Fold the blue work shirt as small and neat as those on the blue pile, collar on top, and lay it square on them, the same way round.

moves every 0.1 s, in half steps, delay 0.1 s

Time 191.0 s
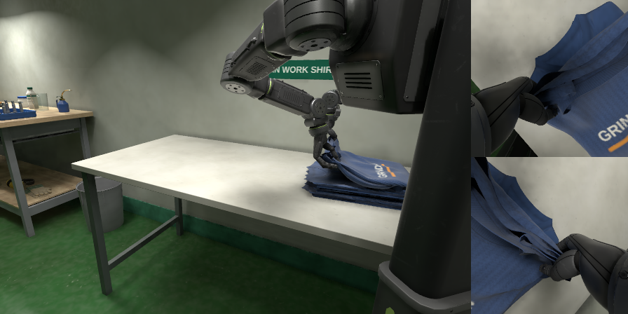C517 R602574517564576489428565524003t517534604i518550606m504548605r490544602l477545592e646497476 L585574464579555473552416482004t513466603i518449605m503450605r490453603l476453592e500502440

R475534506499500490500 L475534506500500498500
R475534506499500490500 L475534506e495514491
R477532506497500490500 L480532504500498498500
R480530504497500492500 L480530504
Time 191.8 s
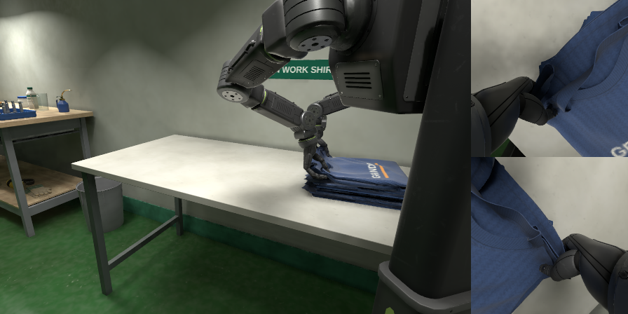C517 R596583519571569487434572522003t517534604i518550606m504548605r490544602l477545592e629504475 L578583466580553473550415483004t513466603i518449605m503450605r490453603l476453592e498506437

R498500498500500500500
hold
R500498498
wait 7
Rr500499500
Rt498515494i499489496m500496498r500501500l499501500 Lt501487495i500510497m500504499r500500499l500499500
Rt497505498i499495498m500500499r499505500l499505500 Lt500497499i500504499m500501500r500497499l500496500
Rt496495500i500501499m500503500r500507500l499508500 Lt500506501i500499500m500498501r500495500l500494500
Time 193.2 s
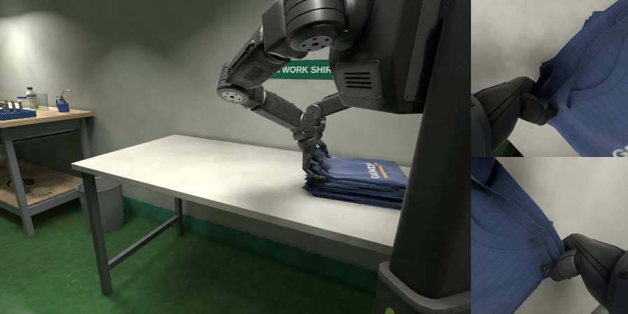C517 R596584519571569487434572522003t517533604i518550606m503548605r490544602l477546592e629504475 L578584466580553473550415483004t513466603i518449606m503450605r489453602l476452592e498507437

Rt496493500i500502499m500504500r500508500l501506500 Lt500508501i500498499m500498500r500495500l500494500
Rt496493501i500502500l500505500 Lt500507501m500498500
Rt497495500l500503500 Lm500499500r500499500
Rt499495500i500503500m500503500r500503500l500505500 Lt500504500i500497500m500496500r500497500l500496500
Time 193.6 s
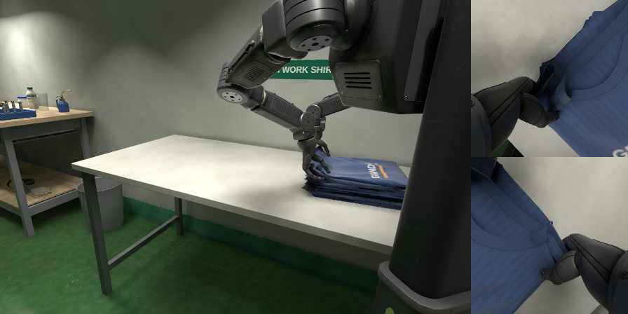C517 R596584519571569487434572522014t513526604i518553605m503553605r490553602l477553592e628504475 L578584466580553473550415483014t513474604i518447605m503448605r489447602l476446592e498506437

Rt500497500r500503500 Lm500495500r500497500
Rt501499500 Lm500495500
Rt500499500i500502500m500502500r500502500l500502500 Li500499500m500494501r500498500
R498498498t500498500i500503500m500503500r500503500l500503500 Lt500503500i500497500m500492501r500497500l500497500
